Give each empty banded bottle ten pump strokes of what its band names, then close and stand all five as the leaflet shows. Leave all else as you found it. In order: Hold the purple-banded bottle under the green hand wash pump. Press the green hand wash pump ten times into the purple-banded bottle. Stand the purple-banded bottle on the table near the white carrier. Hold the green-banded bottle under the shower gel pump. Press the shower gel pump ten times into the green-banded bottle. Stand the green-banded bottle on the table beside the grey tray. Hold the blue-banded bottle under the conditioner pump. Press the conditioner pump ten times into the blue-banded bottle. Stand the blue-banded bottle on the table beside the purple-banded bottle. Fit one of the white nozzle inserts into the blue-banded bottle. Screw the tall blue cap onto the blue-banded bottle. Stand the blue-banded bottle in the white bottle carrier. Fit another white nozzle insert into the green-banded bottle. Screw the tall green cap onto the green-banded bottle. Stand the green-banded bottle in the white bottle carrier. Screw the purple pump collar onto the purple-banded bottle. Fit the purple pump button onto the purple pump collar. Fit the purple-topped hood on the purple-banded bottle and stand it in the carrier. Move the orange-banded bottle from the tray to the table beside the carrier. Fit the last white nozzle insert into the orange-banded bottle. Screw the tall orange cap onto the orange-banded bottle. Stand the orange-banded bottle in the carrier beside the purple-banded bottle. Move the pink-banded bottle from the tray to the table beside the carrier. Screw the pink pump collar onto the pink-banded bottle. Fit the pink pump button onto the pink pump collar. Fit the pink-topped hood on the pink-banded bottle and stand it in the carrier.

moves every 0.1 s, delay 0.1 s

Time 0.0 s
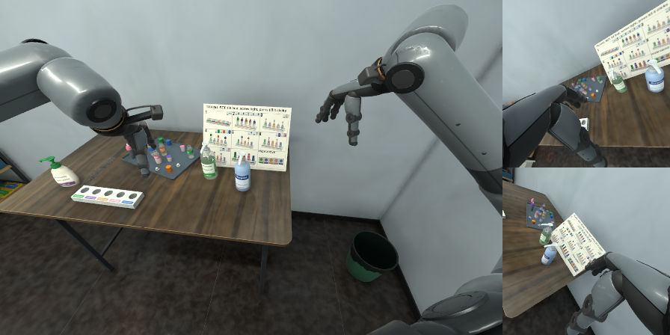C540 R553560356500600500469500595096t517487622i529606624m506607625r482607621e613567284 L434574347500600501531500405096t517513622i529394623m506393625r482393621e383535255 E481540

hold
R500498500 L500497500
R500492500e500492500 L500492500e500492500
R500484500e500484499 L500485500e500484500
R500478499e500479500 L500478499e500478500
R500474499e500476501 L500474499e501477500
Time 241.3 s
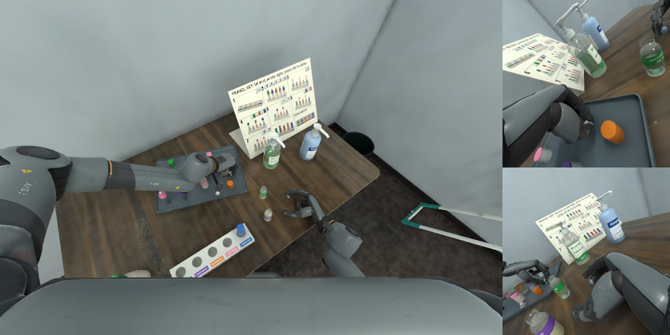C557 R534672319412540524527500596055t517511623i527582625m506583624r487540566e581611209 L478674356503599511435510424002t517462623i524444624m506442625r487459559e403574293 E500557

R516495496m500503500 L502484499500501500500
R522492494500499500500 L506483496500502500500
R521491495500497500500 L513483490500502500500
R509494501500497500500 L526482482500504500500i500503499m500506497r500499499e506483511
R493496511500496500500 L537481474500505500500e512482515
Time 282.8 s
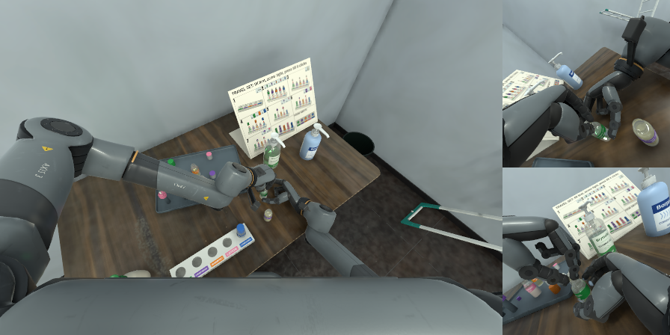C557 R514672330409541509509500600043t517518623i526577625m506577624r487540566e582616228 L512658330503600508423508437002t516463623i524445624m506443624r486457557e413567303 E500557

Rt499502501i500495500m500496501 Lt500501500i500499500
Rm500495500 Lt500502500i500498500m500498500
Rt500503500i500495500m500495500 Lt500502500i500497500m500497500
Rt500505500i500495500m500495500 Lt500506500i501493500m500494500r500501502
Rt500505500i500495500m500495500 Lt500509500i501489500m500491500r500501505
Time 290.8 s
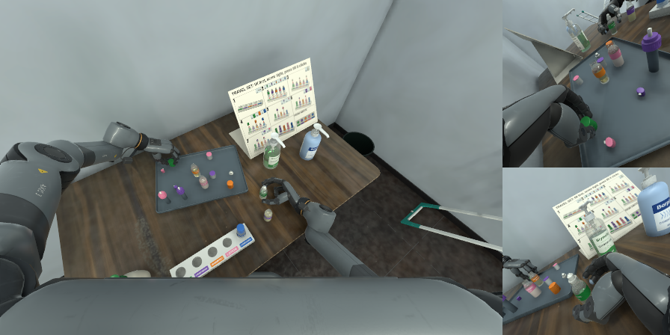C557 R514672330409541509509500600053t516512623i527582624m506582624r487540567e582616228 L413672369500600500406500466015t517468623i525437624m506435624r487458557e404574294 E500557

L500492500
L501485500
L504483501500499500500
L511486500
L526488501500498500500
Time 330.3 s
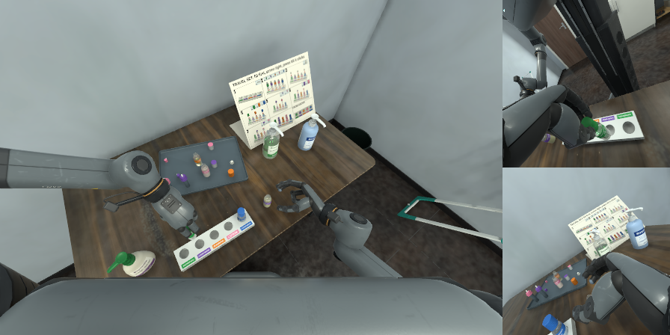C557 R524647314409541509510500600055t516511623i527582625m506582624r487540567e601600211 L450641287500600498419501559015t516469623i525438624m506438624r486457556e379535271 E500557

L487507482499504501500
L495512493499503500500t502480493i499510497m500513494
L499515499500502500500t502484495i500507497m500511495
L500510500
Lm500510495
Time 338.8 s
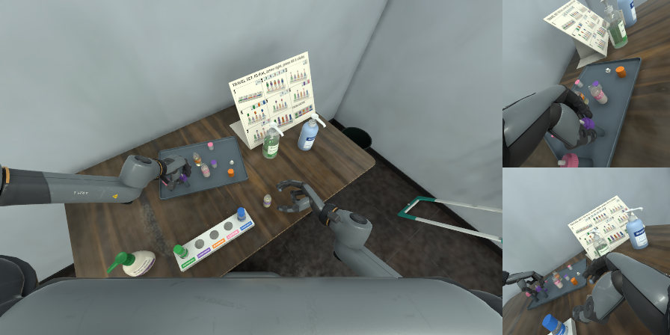C557 R524647314409541509510500600055t516511623i527582625m506582624r487540567e600600211 L435661344500600500465500406020t517473624i525437625m506435625r487460566e380552275 E500557

Lt501486496i499507497m500505497r500500499
Lt503473490i499513495m500511495r500500497
Lt505465485i499517493m500516493
Lr500500497
Li499518493m500518492r500500497
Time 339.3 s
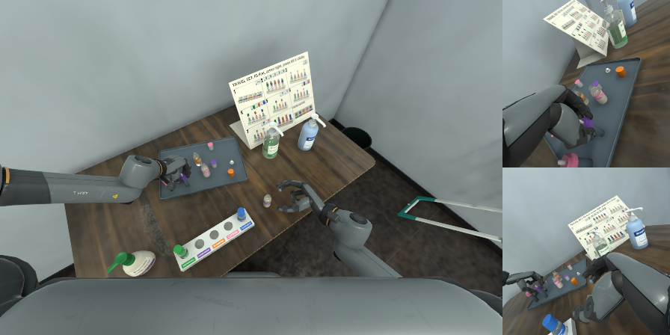C557 R524647314409541509510500600055t516511623i527582625m506582624r487540567e600600211 L435661343500600500465500406015t517469623i525440624m506436624r487460564e380552275 E500557

Lt504468486r500500497
Lr500500497
hold
Li499517493r500499497
hold
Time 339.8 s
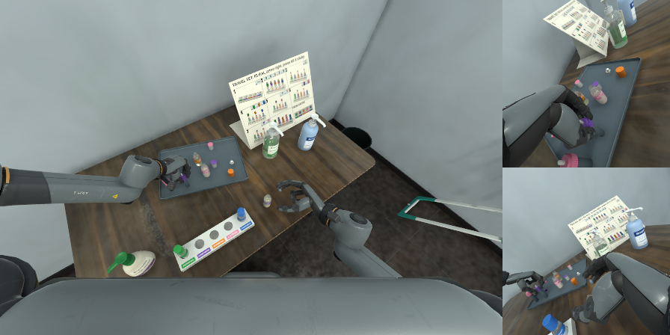C557 R524647314409541509510500600055t516511623i527582625m506582624r487540567e600600211 L435661344500600500465500406014t516469623i525441624m506436624r487460560e380552275 E500557

hold
Lr500499499
hold
hold
R503505501500501500500t501496500i500504500m500504500 L500492500
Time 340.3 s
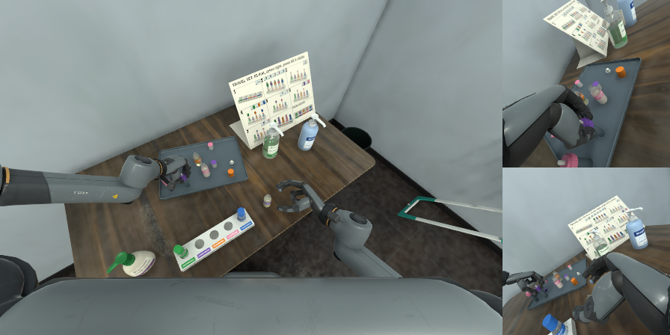C557 R524647314409541509510500600055t516511623i527582625m506582624r487540567e600600211 L435661344500600500465500406014t516469623i525441624m506436624r487458557e380552275 E500557

R506512502500503500500 L500481500
R511523503500505500500 L500466500
R515532504500507500500 L500456500i499513494r500499499
R516533504500508500500 L502461499500501500500
R514530504500508500500 L505472499500503500500
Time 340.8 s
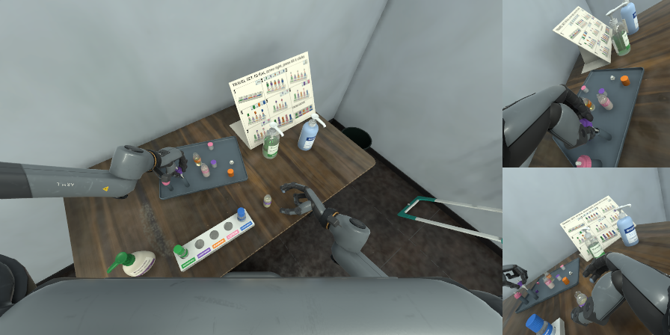C557 R529657315410541515517500599062t517507623i527586625m506586624r487540567e593605208 L435647344500600500465500406012t516469623i524444623m506436624r486458557e379541272 E500557

R506521504500506500500 L514485497499504500500
R498513504500504500500 L527494494499505500500
R492508504 L543499489500507501500e509501519
R490505503500501499500 L556499486500510500500e513503526
R493502502500501499500 L562499484500511500500i499511496m500519491e519508531
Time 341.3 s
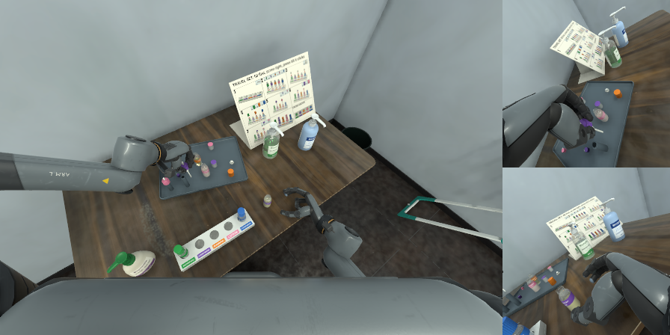C557 R531667318411540524526500597062t517507623i527586625m506586624r487540567e583610207 L447639340500600500457500410012t517468623i524444623m506436624r486457556e381536275 E500557

L564499484500511500500e521508533
L564498484500511500500e527509535
L563498484500511500500e531508535
L563499483500511500500e535510534
L563499484500511499500e539507533
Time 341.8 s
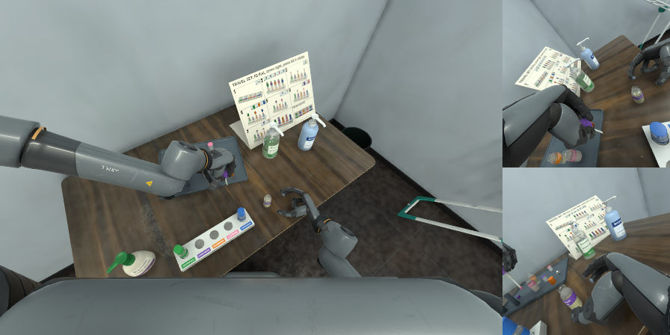C557 R529668318412541524527500596062t517507623i527586625m506586624r487540567e581611207 L482638331499600500439500421012t517469623i524444624m506436625r486457556e395540293 E500557

L560498485500511499500
L555499486500510500500
L541500489500507500500
L525502493500505499500
L512507497500503499500
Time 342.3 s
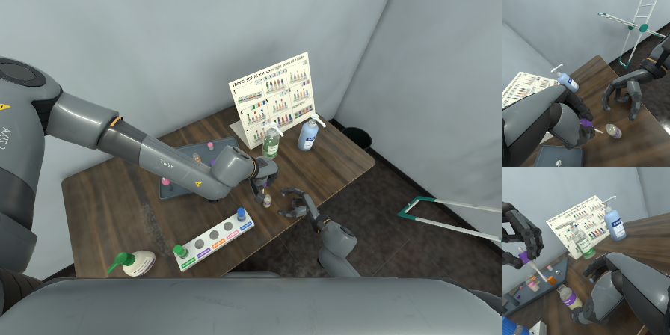C557 R529668318412541524527500596062t517507623i527586625m506586624r487540567e581611207 L512639323499600500425499433012t517469623i524444624m506436625r486457556e416545308 E500557

L503511499501502500500
L500508500
L500503500500500499500
hold
hold
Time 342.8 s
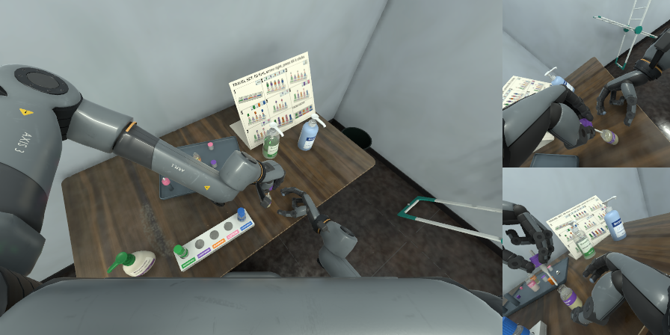C557 R529668318412541524527500596062t517507623i527586625m506586624r487540567e581611207 L516642322500600500423500436012t517469623i524444624m506436625r486457556e419549308 E500557

L499500500
hold
hold
hold
Lm500520490
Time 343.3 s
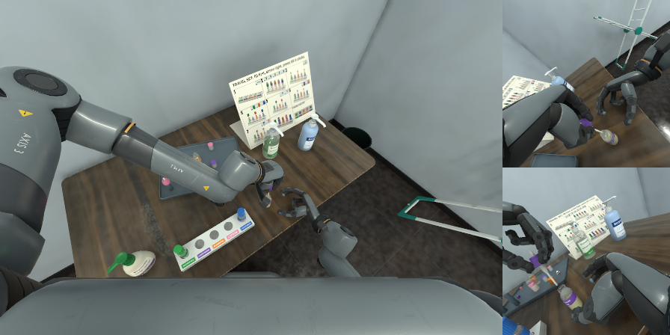C557 R529668318412541524526500596062t517507623i527586625m506586624r487540567e581611207 L516642322500600500423500436012t517469623i524444624m506436625r486457556e418549308 E500557

hold
R499500500
R494502501 L501502498504500502500e505501502
R488505503 L503506495507500503500
R481507505 L503512495506500502500
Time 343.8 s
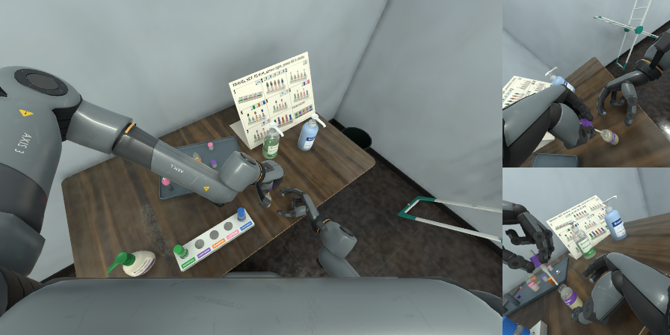C557 R528668318412541524526500596062t517507623i527586625m506586624r487540567e580611207 L516643322499600503423501436012t517469623i524444624m506436625r486457556e419549309 E500557

R476508506 L501518498
R479507505 L499521499
R486505504 L499522500e502517498
R493502502 L500520500e504513499
R498500500 L501516500
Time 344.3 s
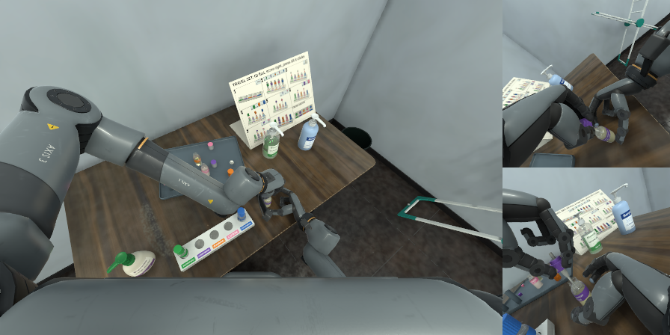C557 R518672321412541524526500596062t517507623i527586625m506586624r487540567e574615211 L516652321497600508423503436012t517469623i524444624m506436625r486457556e422558308 E500557

L501509499
hold
L499500500
hold
hold
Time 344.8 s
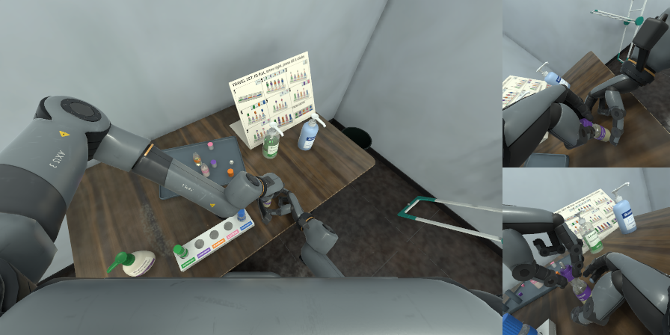C557 R517672321412541524526500596062t517507623i527586625m506586624r487540567e573615211 L516657321497600508423503436012t517469623i524444624m506436625r486457556e422561308 E500557

hold
hold
hold
hold
Rt500508500i500495500m500494500 L500503500
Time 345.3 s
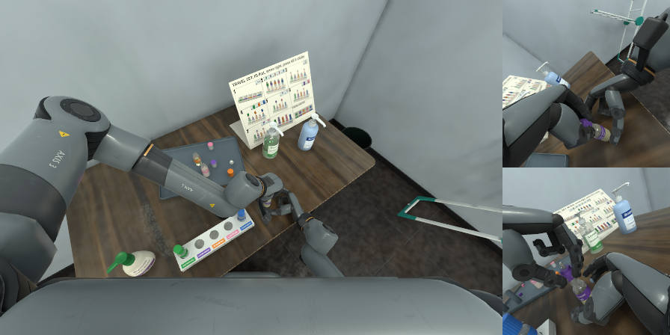C557 R517672321412541524526500596062t517507623i527586625m506586624r487540567e573615211 L516657321497600508423503436012t517469623i524444624m506436625r486457556e422561308 E500557

Rt500507500m500495500 L501507501
Rt500506500i500495500m500495500 L501508500t503468486i499510496m500521489
Rt500504500i500495500m500495500 L500508500
Rt500504500i500495500m500495500
R499501501i500495500m500495500
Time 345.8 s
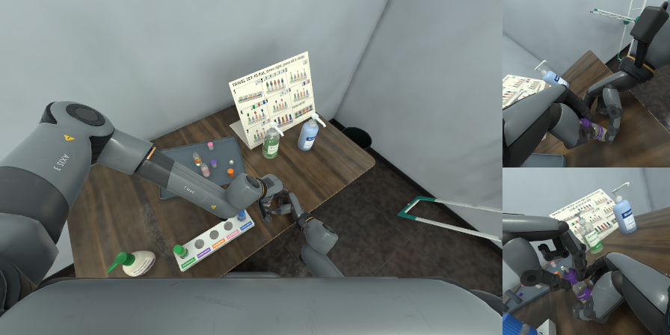C557 R517672321412541524526500596049t517515623i527580625m506579624r487540567e573615211 L517659321497600508423503436012t516469623i524443624m506436624r486457556e423564308 E500557

Rt500504500i500495500m500495500 L499503500499500501500
R500500501i500495500m500495500
Rt500504500i499495500m500495500
Ri499495500m500495500
Rt500504500i499495500m500495500
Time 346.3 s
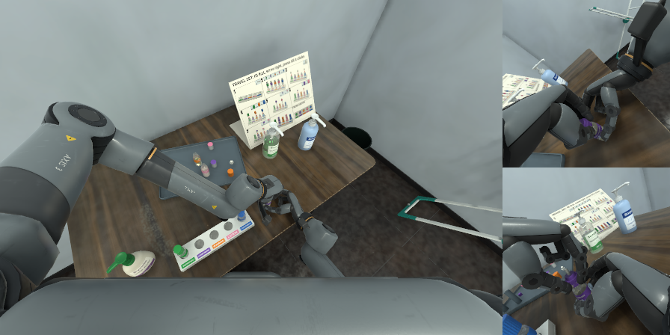C557 R517672322412541524526500596035t517520623i526572625m506571624r487540567e573615211 L516660321496600507423502436012t516468623i524444624m506436624r486457556e423564307 E500557

Ri499494500m500495500 L500500500
Rt500504500i499494500m500495500 L500501500500507499500
Rt500501500i499494500m500495500 L499501500500519499500
Rt500506499i500496499m500498499 L497500500500531500500e498481504
Rt501519495i499490496m500492496r500500498 L496500500500541500500
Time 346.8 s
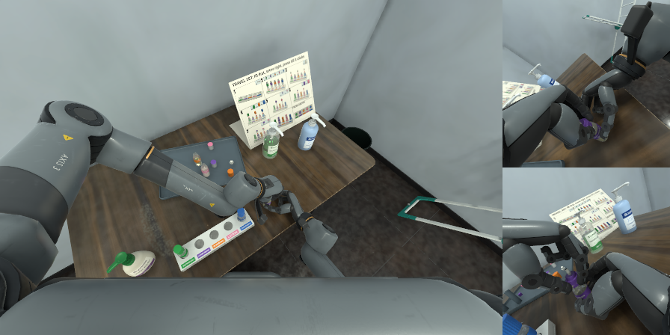C557 R517672322412541524527500596026t517523624i525565625m506564625r487540567e573615211 L516661321498600508415503447012t516469623i524444624m506436624r486457556e422562308 E500557

Rt503532489i499485494m500487493r500500497 L495500501500547500500
Rt504535487i499482493m500485493 L495500501499549500500
Rt504535487i498481493m500484493r500500497 L495501502499550500500
Rm500483493r500500497 L496500503499550500500
Rt504535486i498480493r500500497 L496500504499545501500
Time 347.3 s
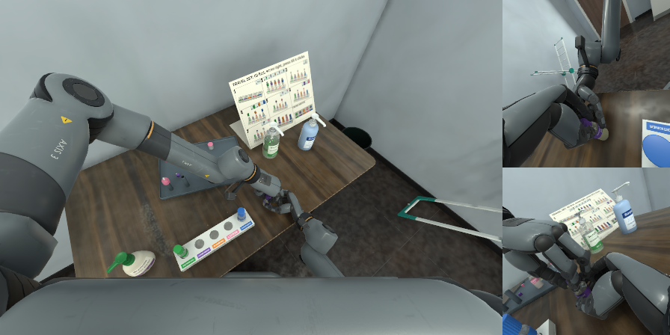C557 R517672322412541524527500596022t517526623i525564625m506563624r487540563e573615211 L515661321505600507405502531012t516468623i524444624m506436624r486457556e429553311 E500557

Rt504536486i498479493m500482493r500500497 L497500503500537501500
L498500502500524500500t502483494i500505498m500511495
Ri498478492m500481492r500501497 L499500501500511500500t500501500i500501500m500501500
R500500499t505537485 Li500499500m500499500
Lt500501500i500499500m500499500
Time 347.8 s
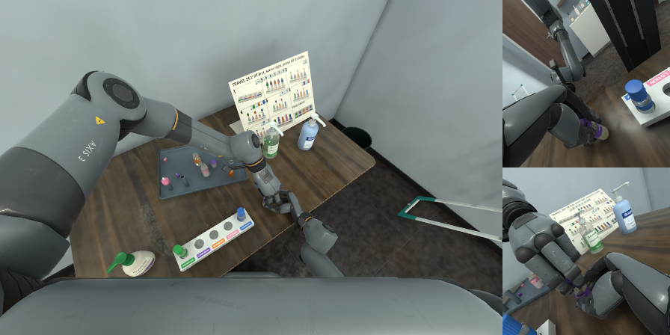C557 R516672322412541524527500596022t516526623i525564625m506563625r487541559e573615211 L513660322508600503436502577014t516469623i524442624m506434624r486457556e440554313 E500557

Ri498478492m500481491r500501499 Lt500501500i500498500m500499500
Lt500502500i500498500m500498500
Lt500508500i501488500m500492500r500502504
Lt500509500i502484499m500489499r500503506
L500500500i501487500m500492500r500502508
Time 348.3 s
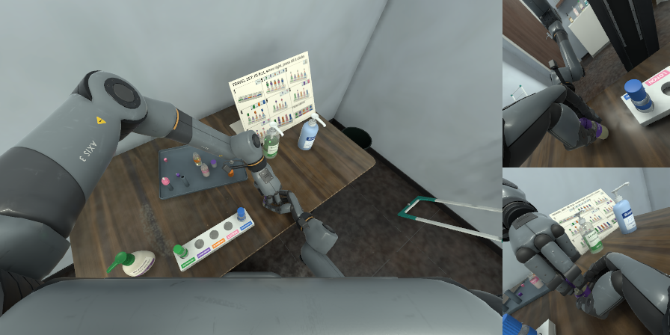C557 R517672322412541524526500596022t516525623i525564625m506563625r487542557e573615211 L513661322507600503437502577024t516473623i525437624m506430625r486458557e441554313 E500557

Li500495501m500499500
L501500499500493500500t501501501i500501501m500504501r500500504
L501500498500481500500m500504500
L501500498500468500500r500500502
L503500497500457500500
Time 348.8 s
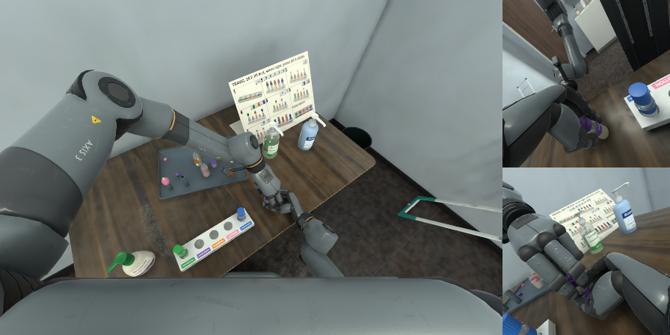C557 R517672321412541524526500596022t516525623i525564625m506563625r487542557e573615211 L513661322507600504427502568038t517480624i526426625m506426625r487460566e437553312 E500557

L504500497500450500500
L504499498501448499500
L505499499501448499500
L505500500501449500500e489520493
L505500501501448500500e501525495
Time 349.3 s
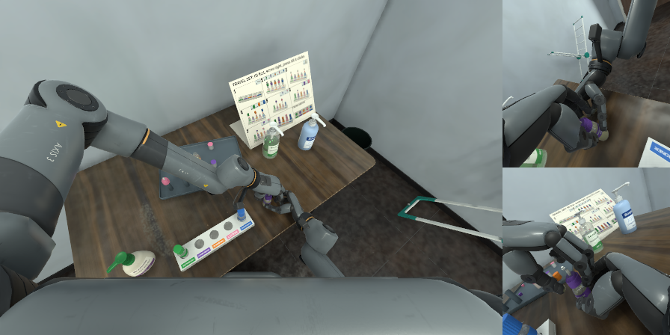C557 R517672322412541524526500596022t516525623i525564625m506563625r487542557e573615211 L516660321501600507402502483037t517480624i526427625m506426625r487460567e423556309 E500557

L505499502501449500500e509530495
L504500502501449500500e517533495
L504500502501448500500e525535494
L503500504501448501500e530537491
L502500505501448501500i500498500e533537488
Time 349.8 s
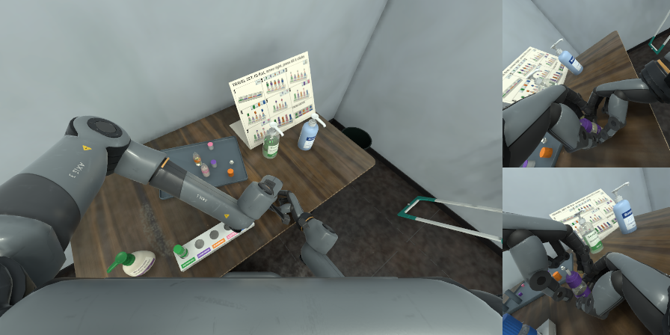C557 R517672322412541524526500596022t516525623i525564625m506563625r487542557e573615211 L517661322495600504460502408036t517480624i526428625m506426625r487460567e429572306 E500557

L502500504501454501500t500498500i500499500m500501500e532532487
L501500503501462501500t500490498i500504499m500505499r500500499e528524488
L501500502500474501500t500497500i500502500m500502500r500500501
Lt500496500i500504500m500505500r500500501
L500500500t500498501i500503501m500504501r500500501
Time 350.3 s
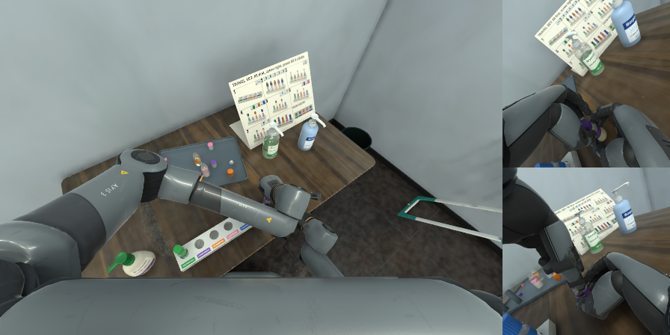C557 R517672322412541524526500596022t516525623i525564625m506563625r487542557e573615211 L517661324493600499536502407027t517474623i526431624m506429624r487460567e443587300 E500557

L499500500501500500500t500496500i500504500m500505500
L500500500t500496500i500505500m500505500r500500499
Lt500495500i500505500m500506500
Li500505500m500501500
Lt499500500i500505500m500500499
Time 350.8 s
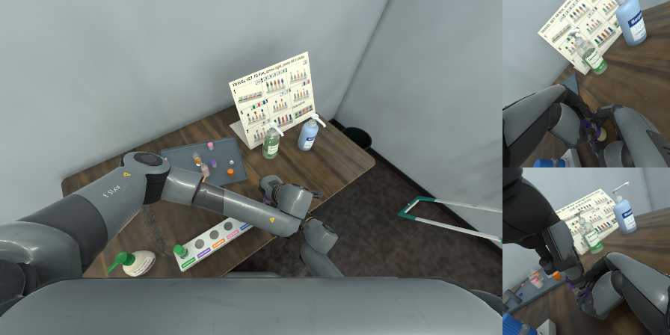C557 R517672322412541524526500596022t516525623i525564625m506563625r487542557e573615211 L517661324492600500537503407018t517471624i525437625m506435625r487460567e443588300 E500557

Lt500501499i500505500
Li500505500
Li499505500
Li499505500
Lt500492499i500504499m500504499
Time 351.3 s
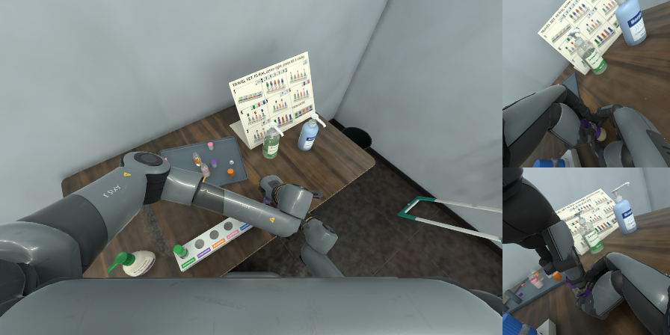C557 R517672322412541524526500596022t516525623i525564625m506563625r487542557e573615211 L518661324492600500537503407016t517471623i524444625m506434625r487460567e443588300 E500557

Lt501483495i499507496m500508497r500500497
Lt501482495i499507496m500509497
Lt502481494i499508496m500511496r500500497
L500499500500507500500t502480492m500513494r500500497
L500499499500519500500m500514494r500500497
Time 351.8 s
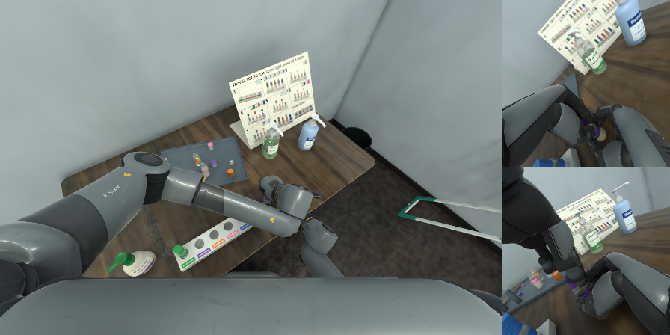C557 R517672322412541524526500596022t516525623i525564625m506563625r487542557e573615211 L518661323492600500537502407007t517466623i524450622m506434625r487460564e443588300 E500557

L500500498500532500500t502480492i500505498m500516493r500500497e480479512
L499500497500543500500t502477491i499507498m500518493r500500497
L497500496499549500500t502474489i499508497m500519491e468466512
L496500496499552500500t502470486i499508496m500520490r500499498e468463510
L496500497500552500500m500521490e472465507
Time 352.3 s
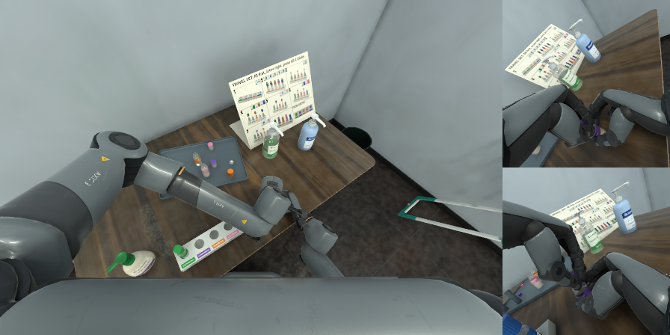C557 R517672322412541524527500596022t517525623i525564626m506563625r487542557e573615211 L518661322493600504474502404004t518465622i523453622m506435625r487460559e432576305 E500557

L496500498499552499500t502470486i500506498m500523489r500499499e478467505
L495500499499553499500t502471487i499509496m500522490r500499499e485466505
L494500500499553500500
L494500502499552500500t503469486i499510495m500523489r500499499
L494500503499551499500
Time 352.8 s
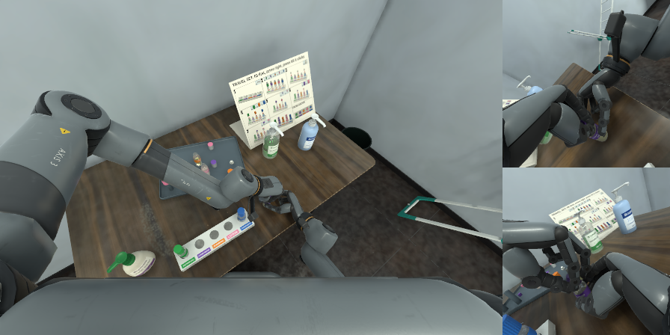C557 R517672322412541524527500596022t517526623i525564626m506563625r487542557e573615212 L516661320499600508405502470003t517465622i523455622m506434625r487458557e423558309 E500557

L495501504499552500500
L495501505499553500500
L497500505499548500500
L498500505499538500500
L499500504500525500500
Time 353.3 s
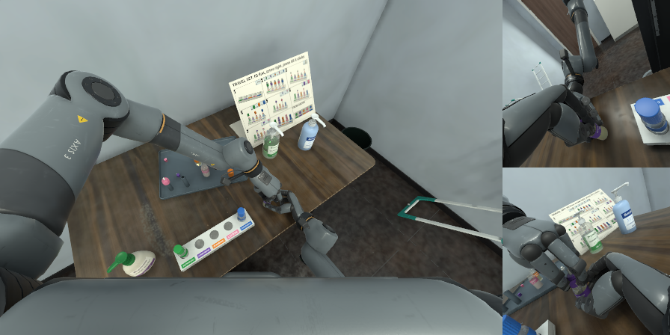C557 R517672322412541524527500596021t517526623i525564626m506563625r487542557e573615211 L514661321507600505421502561003t517464623i523457621m506434625r486457557e435553312 E500557

L500500502500511501500
hold
L500500501500500500500
hold
Li499510495m500525488
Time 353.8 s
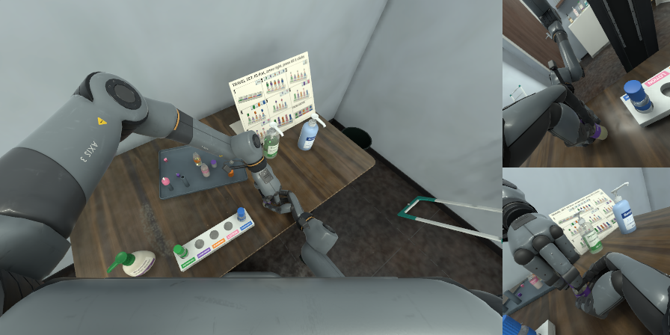C557 R517672322412541524527500596021t517526623i525564626m506563625r487542557e573615211 L513661322507600503437502578003t516465623i523456621m506434625r486457557e441554313 E500557

Lt502482494i500505498m500514495
Lt500498500i500501500m500502500
Lt500501500i500499500m500499500
Lt500501499i500498499m500499499
Lt500501499i500497500m500499499
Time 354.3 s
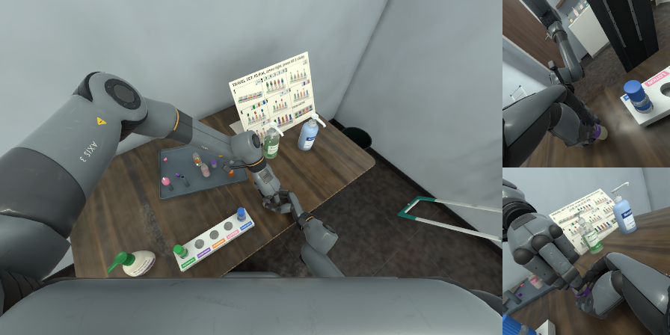C557 R517672322412541524527500596021t517526623i525564626m506563625r487542557e573615211 L513661322507600503437502577006t516467623i523456622m506432626r486457557e441554313 E500557

L501501501t500502499i500496500m500499499
Lt501507500i501484502m500494499r500501503
Lt501512501i503470503m500488499r500501505
Li503467502m500488499r500501505
Li502474501m500495500r500501506
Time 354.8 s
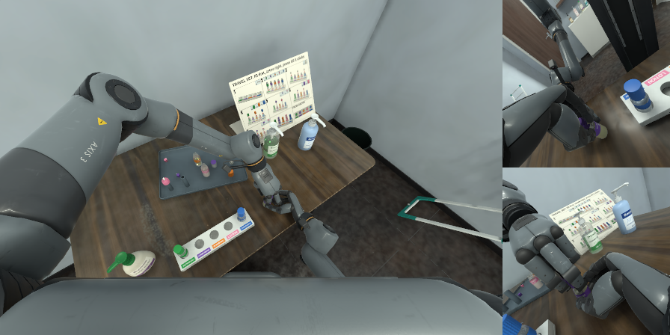C557 R517672322412541524527500596021t517526623i525564626m506563625r487542557e573615211 L513661322507600503437502577025t517474623i525441623m506424625r487458559e441554313 E500557

Li500496501m500503500r500501505
Li499505501m500506500r500501504
Li499508501m500506500
Lm500504500
Lm500503500
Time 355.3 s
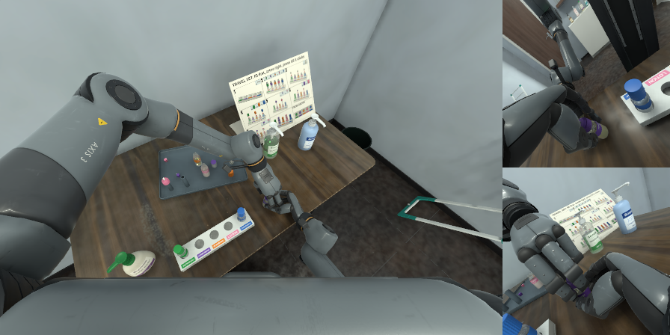C557 R517672322412541524526500596021t517526623i525564626m506563625r487542557e573615211 L513661322507600503437502577039t517480623i526425625m506424625r487460566e441554313 E500557

hold
L500500499500494500500
L501500499500482500500
L502500498500469500500
L503500497501458500500
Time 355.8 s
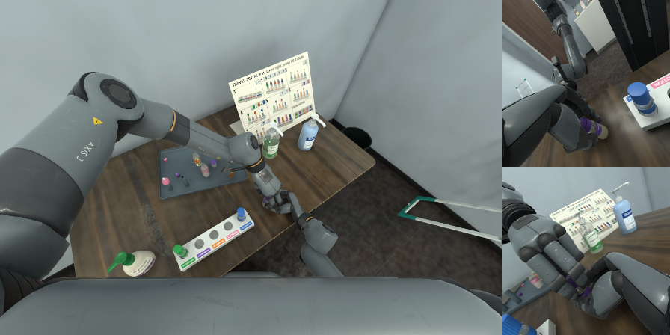C557 R517672321412541524526500596021t517526623i525564626m506563625r487542557e573615211 L513661322506600504427502568037t517480623i526426625m506427624r487460567e438554312 E500557

L504499497501451500500
L504499498500449499500
L504500499500448499500
L504500500501448500500
L505500501501448500500e498525494
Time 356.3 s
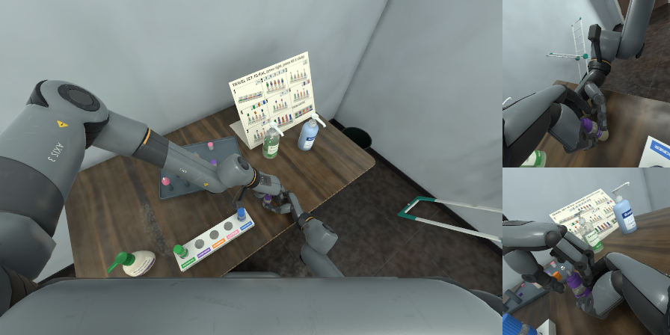C557 R517672322412541524526500596021t517526623i525564626m506563625r487542557e573615211 L515661321501600507401502485037t517480623i526426625m506427624r487460567e423556309 E500557

L505500501501448500500e510528496
L505499502501449500500e517533495
L504500502501449501500e522537493
L503500504501448501500e529536492
L502500505501448501500e534536489
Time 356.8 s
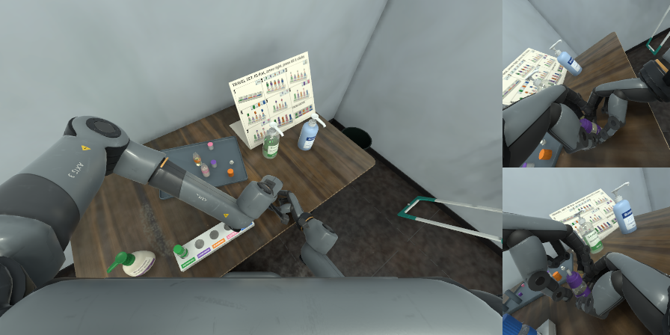C557 R517672322412541524526500596021t517526623i525564626m506563625r487542557e573615211 L517661322495600504458502409036t517480623i526428625m506427624r487460567e428573306 E500557

L502500505501452501500i500499500e533532487
L501501503501461501500t501492499i500502500m500504499r500500499e529526488
L500500501501473501500t500499500i500501500m500501500r500500501
L500500501t500496500i500504500m500504500r500500501
L500500501500497501500t500497500i500504500m500504500
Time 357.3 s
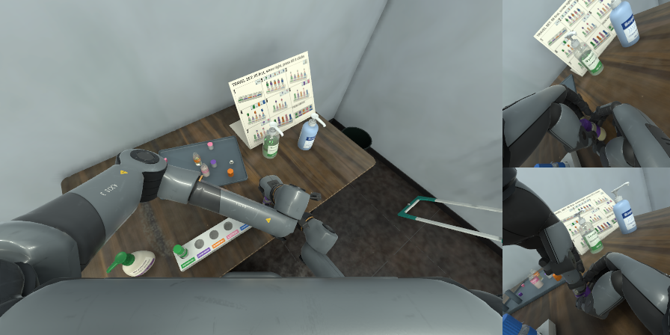C557 R517672322412541524526500596021t517526623i525564626m506563625r487542557e573615211 L517660323493600499535502406030t517476623i526431624m506429624r487460566e442587300 E500557

Lt500497500i500504500
Lt500497500i500504500m500504500
Lt500497500i500504500m500504500
Lt500497500i500504500m500504500
Lt500497500i500504500m500499500
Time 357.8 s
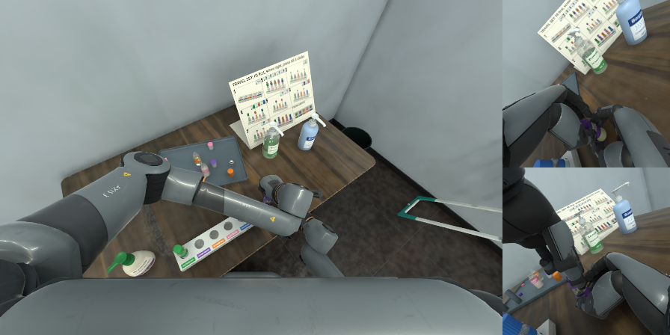C557 R517672322412541524526500596021t517526623i525564626m506563625r487542557e573615211 L517660324492600499538502407021t517473623i525436625m506434624r487460567e443588300 E500557

Lt500497500i500505500
Lt500502500i500505500
Li500505500
Li500505500
Li500505500
